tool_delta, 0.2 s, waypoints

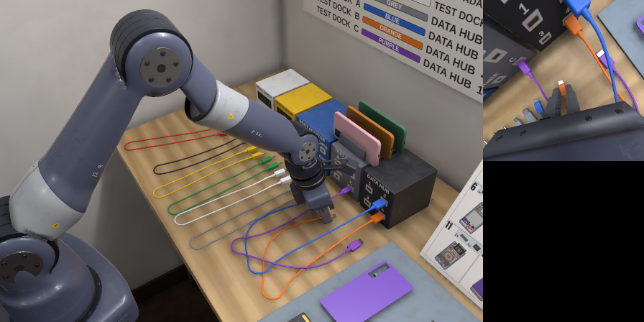R 112 756 667, 28 96 4, 15 0 -99, 13. Camera 771, -6 66 75, 100 9 0

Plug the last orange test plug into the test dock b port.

R500501501500500500487
